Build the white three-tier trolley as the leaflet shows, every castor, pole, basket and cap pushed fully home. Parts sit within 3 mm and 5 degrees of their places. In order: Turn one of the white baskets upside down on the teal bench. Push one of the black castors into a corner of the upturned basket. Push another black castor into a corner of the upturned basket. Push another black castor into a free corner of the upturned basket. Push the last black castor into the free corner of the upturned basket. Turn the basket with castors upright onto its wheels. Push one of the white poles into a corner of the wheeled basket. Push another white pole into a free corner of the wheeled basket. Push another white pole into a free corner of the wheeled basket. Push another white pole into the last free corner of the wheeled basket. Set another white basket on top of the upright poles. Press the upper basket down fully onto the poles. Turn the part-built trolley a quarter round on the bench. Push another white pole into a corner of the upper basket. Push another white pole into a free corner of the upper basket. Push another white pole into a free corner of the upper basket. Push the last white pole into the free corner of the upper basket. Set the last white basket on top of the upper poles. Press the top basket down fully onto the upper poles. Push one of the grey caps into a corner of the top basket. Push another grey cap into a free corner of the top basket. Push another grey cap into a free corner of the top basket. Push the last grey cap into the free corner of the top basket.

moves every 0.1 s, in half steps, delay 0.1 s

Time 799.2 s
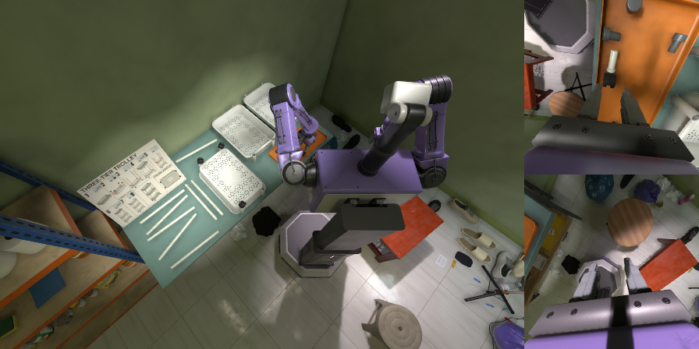C564 R648774434500598518600500499044e633643395 L553794438500600500434500575036e514668416

L508498503497544490500
L508500503498548489500
L508500503496550488500
L507500500496552488500e445538498
L509500501496552488500
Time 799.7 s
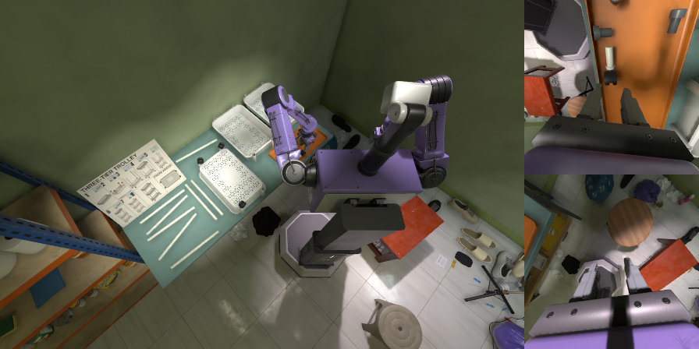C564 R648774434500598518600500499044e633643395 L554794439505600498453504588036e507672416

L507502500496552488500
L506502502495552489500
L506502502494552488500
L507502500492552490500
L506500502492552490500
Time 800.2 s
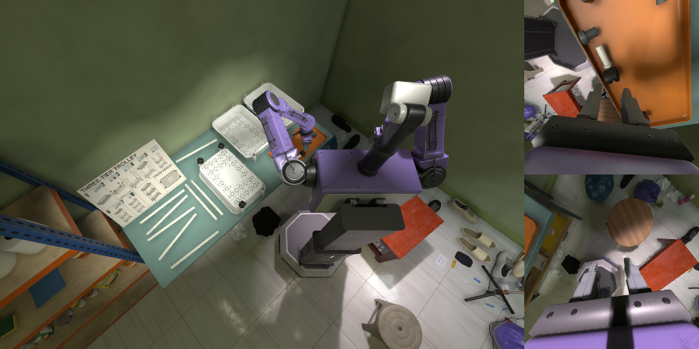C564 R648774434500598518600500499044e633643395 L556794439511599492486509599036e498679415

L506500499492552490500
L504500501492552490500
L504502501494552491500
L504502501494552491500e495536504
L506502499494552491500
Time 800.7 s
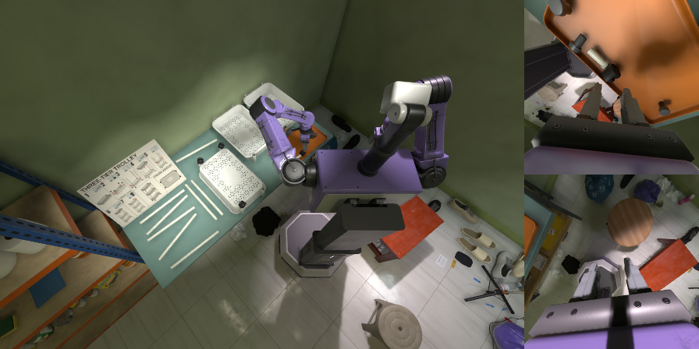C564 R648774434500598518600500499044e633643395 L557794439513598482524514596036e495686416

L504502501493552493500
L503502500493552493500
L504500501493554493500
L503500500493554493500
L504500501492554494500
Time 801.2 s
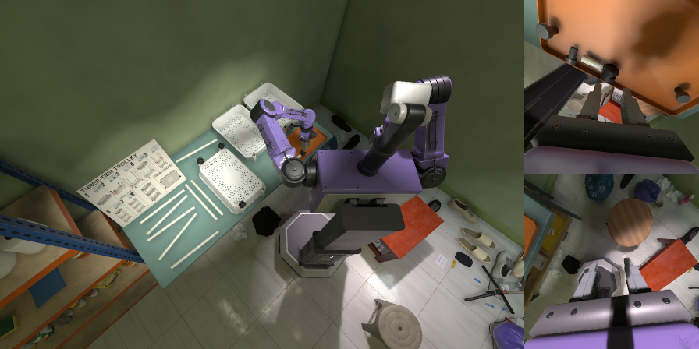C564 R648774434500598518600500499044e633643395 L557795439511596475552516584036e496691417

L503502500492552494500e513528506
L503502502492552494500
L502502501492552494500
L502502501493552493500
L500502503493552493500
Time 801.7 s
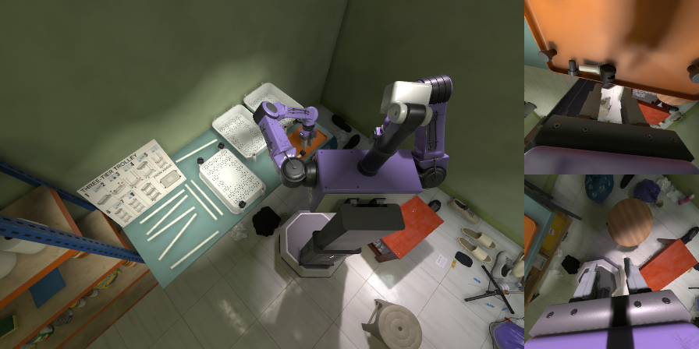C564 R648774434500598518600500499044e633643395 L558795439504594466580517557036e499696418

L500502503493552493500
L500502503492552494500
L502500504492552494500
L502500504492552494500
L503500502492552494500
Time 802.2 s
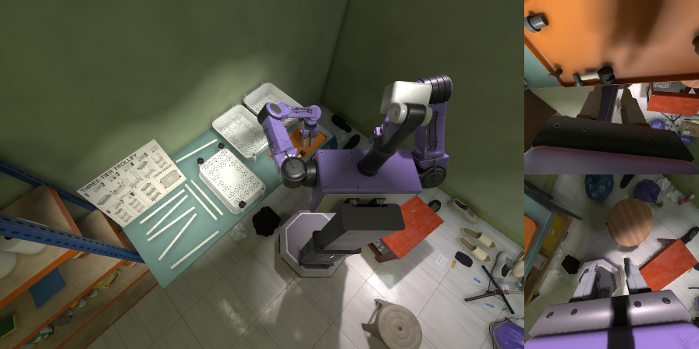C564 R648774434500598518600500499044e633643395 L558795440497592462594515529036e503699420

L500502503492552494500
L500502503490554493500e522520503
L499502504489554495500
L500502503489554495500
L501500506491552496500
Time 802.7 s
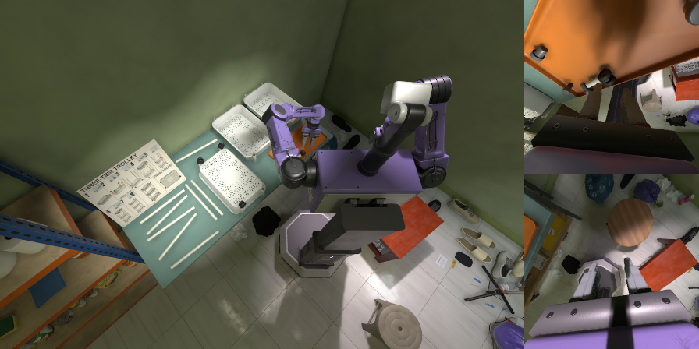C564 R648774434500598518600500499044e633643395 L558795441486590459599511491036e508702421

L501500506491552496500
L501500506488552496500
L501500506488552496500
L499502504487552498500
L498502506487552498500e529518501
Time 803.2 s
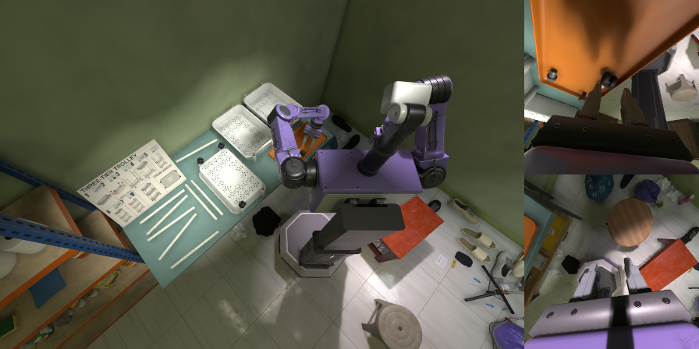C564 R648774434500598518600500499044e633643395 L559796442474588459590506458036e514705421

L498502506488550499500
L500500507488548499500
L499500504490540500500
L499500504492530501500
hold
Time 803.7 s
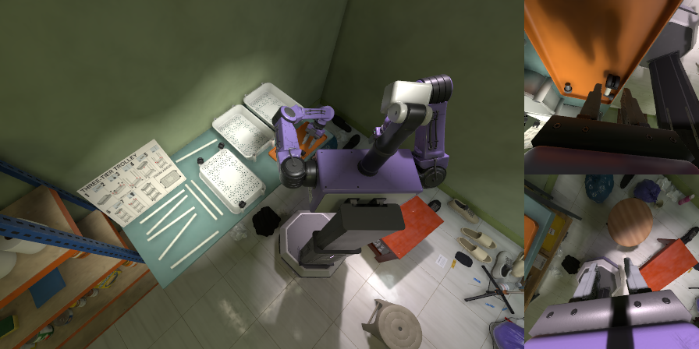C564 R648775434500598518600500499044e633643396 L558796443463585462572501431036e519707422

L499500502497510500500
L500500500500504500500
hold
hold
L500500500
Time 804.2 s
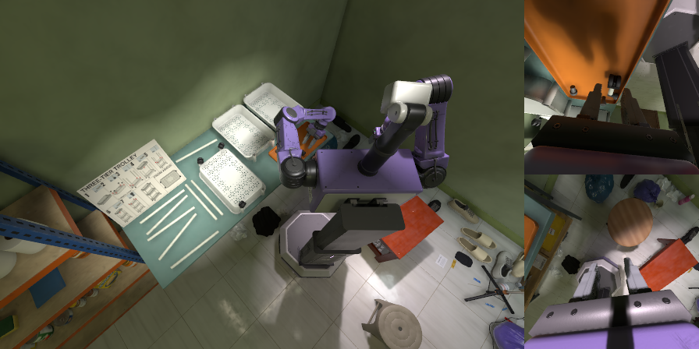C564 R648775434500598518600500499044e633643396 L558796443459584464566500425036e521708422

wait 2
L497498498502500497506
L493496495507500493500
L489492492514500483500
L485488487522500476500
L484486484526500470500e394476484
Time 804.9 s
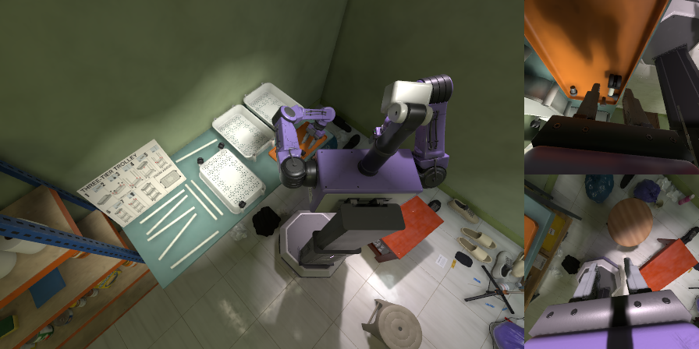C564 R648775434500598518600500499044e633643396 L558796443462586466566500425042e518707422

L485484482530500465500e384480474
L488486482531500463500
L492484484532500461500
L493486485532500461500
L495486487530500465500
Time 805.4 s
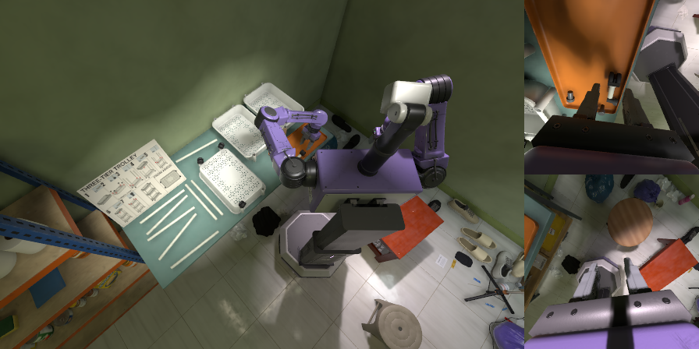C564 R648774434500598518600500499044e633643396 L555793440481597484566500425042e497702417

L496488488525500471500
L499490492518500478500
hold
L502496497
hold
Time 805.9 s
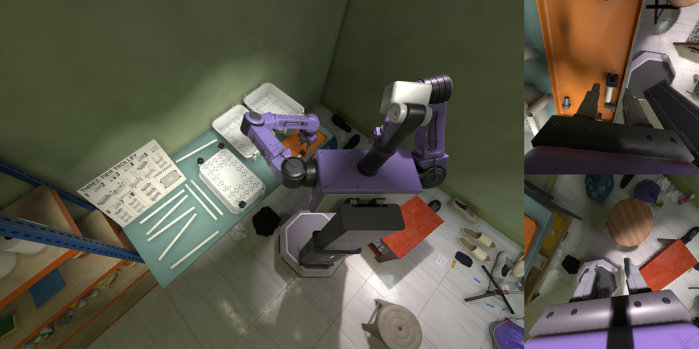C564 R648774434500598518600500499044e633643396 L554791438499600499566500425042e483702410

hold
L500500500
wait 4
L499502502
hold
hold
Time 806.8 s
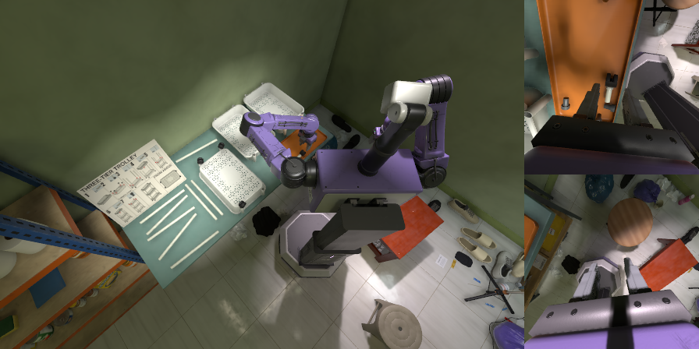C564 R648774434500598518600500499044e633643396 L554791438500600500566500425042e483702410

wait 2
L500514500
L498528499
L498552499e506530502
L500566500e512538504
L500570500e515544503
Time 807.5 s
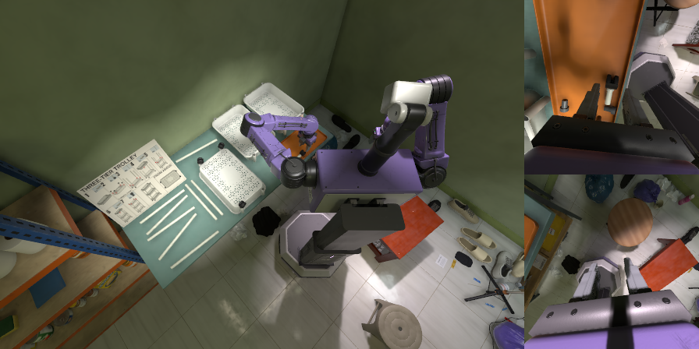C564 R648774434500598518600500499044e633643396 L554794438500600500566499425042e483703410

L500562500
L500548500
L500536500
L500522500
hold
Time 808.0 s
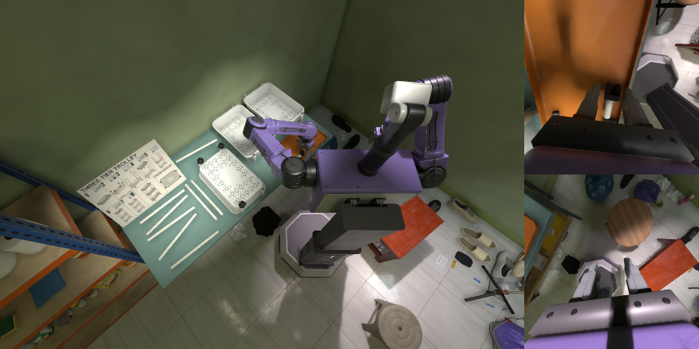C564 R648774434500598518600500499044e633643395 L554805438500600499566499425042e486710411

hold
L500502500
L500500500502500501460
L500500500502500501460
L500500500502500501474
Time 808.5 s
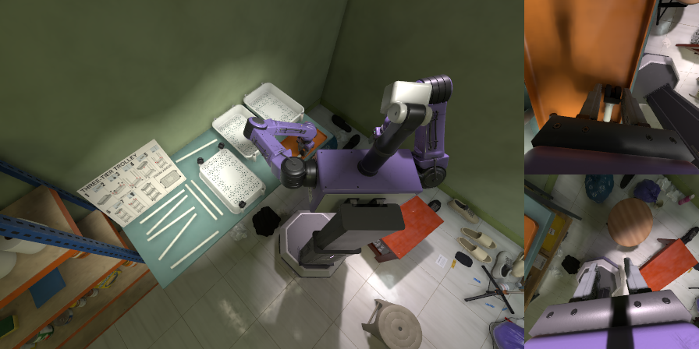C564 R648774434500598518600500499044e633643395 L554807438500600500566500425026e486711411

L500500500500500500500
hold
hold
hold
L496500502
L494498505
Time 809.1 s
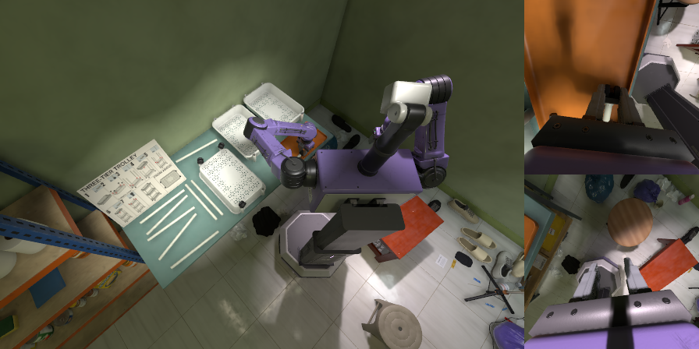C564 R648774434500598518600500499044e633643395 L554807438500600500566500425026e486711411

L491500509
L491500509500500500518
hold
hold
hold
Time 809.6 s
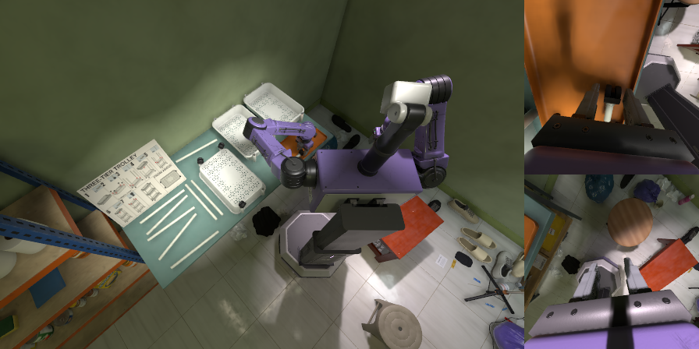C564 R648774434500598518600500499044e633643395 L553807439500600500566500425044e486710410

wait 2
L500498500
L500490500
L500478500
L500456500
L500438500e485474494
L500434500
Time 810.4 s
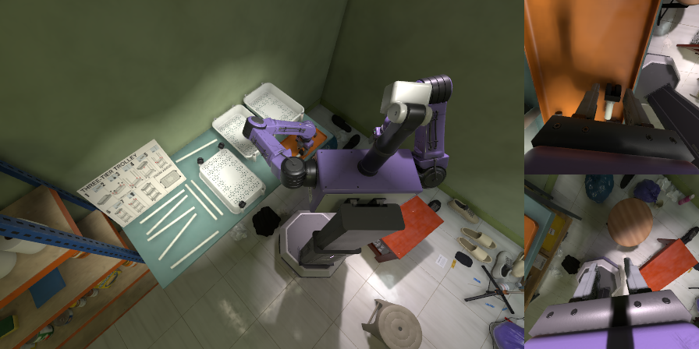C564 R648775434500598518600500499044e633643395 L553805439500600500566500425044e485709410

L501442498
L500462500
hold
hold
hold
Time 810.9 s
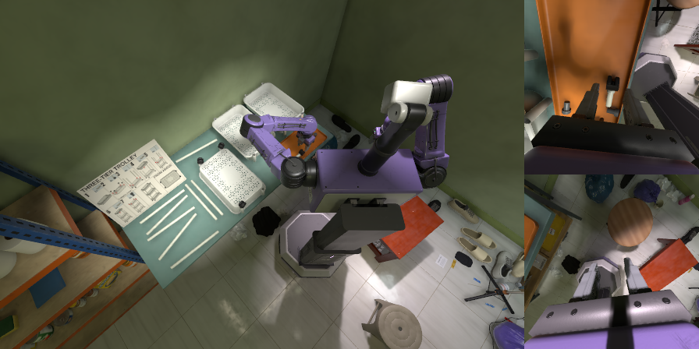C564 R648774434500598518600500499044e634643396 L553795439500600500566500425044e483704409

hold
L502500501498500503492
L503500502494500508500
L505504506486500517500
L509506509480500525500
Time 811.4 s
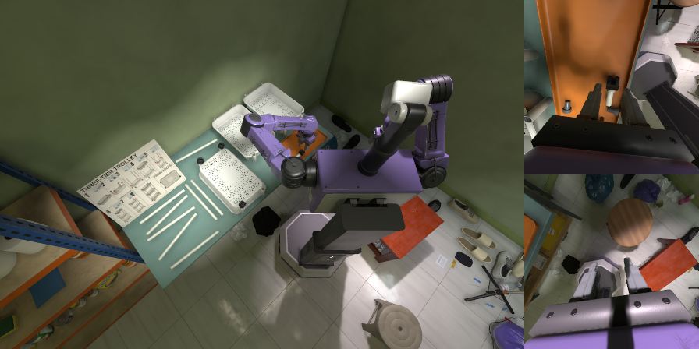C564 R648774434500598518600500499044e633643396 L553795440499600499566500425036e484704410

L511508512474500533500
L514508512470500535500
L515506513469500537500
L515504513467500536500
L518502513467500536500
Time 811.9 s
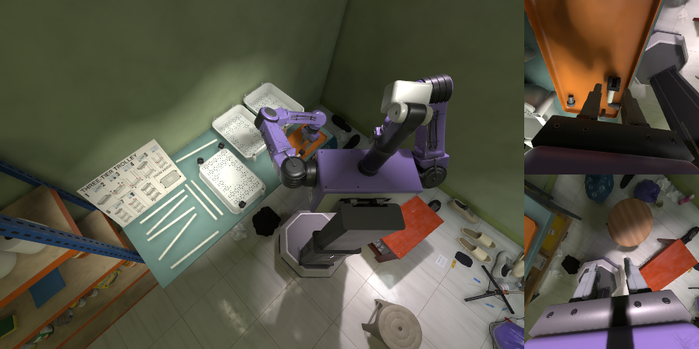C564 R648774434500598518600500499044e633643396 L555796442478596481566501425036e499704418

L518500513470500532500
L517498510476500527500
L513498509482500519500
L507498505489500512500
hold
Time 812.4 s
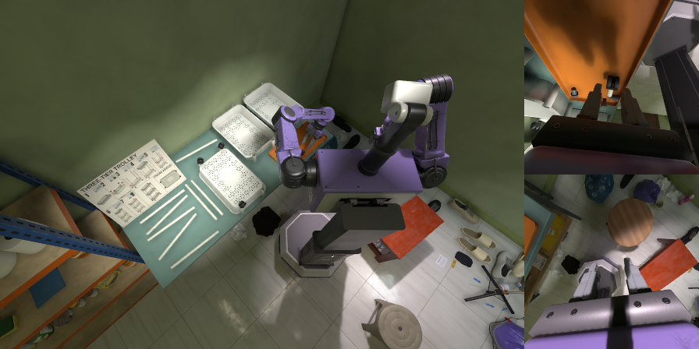C564 R648775434500598518600500499044e633643396 L558796444461585465566500425036e519707422

hold
L500500500
hold
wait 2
L495512494
L489526488500498500500e490518498
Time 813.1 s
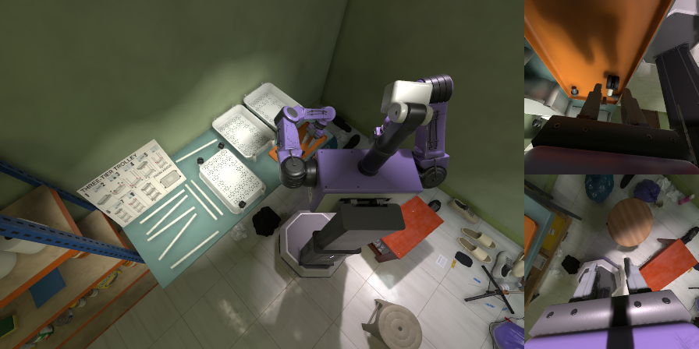C564 R648775434500598518600500499044e633643396 L558796444459584464566500425036e521708422

L479544478e479528495
L475556473
L472558473500498500500
L476552475
L481542482
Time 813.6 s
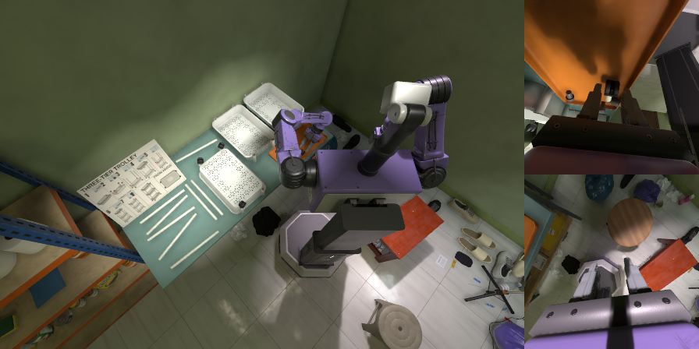C564 R648774434500598518600500499044e633643395 L555804441460584463567500426036e519712421

L488532486
L491520491
hold
L497506498
hold
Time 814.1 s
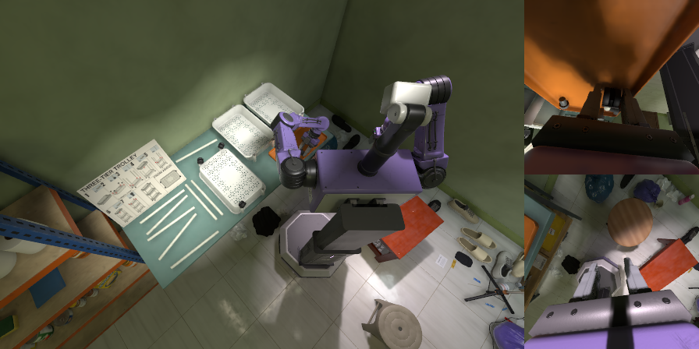C564 R648774434500598518600500499044e633643395 L552810438460584463567500426036e517715420

L500502500500500500464
hold
hold
hold
hold
hold
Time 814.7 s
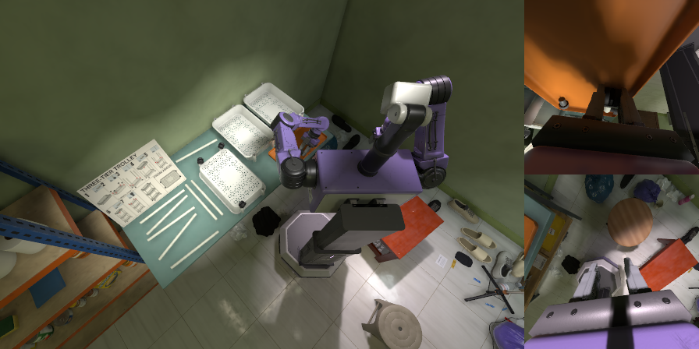C564 R648774434500598518600500499044e633643395 L552810438460584463567500426026e517715420

L498496499
L498486499
L500464500
L500438500500498500500
L497420498502494504500e478444507
L493416493506488509500e470442504
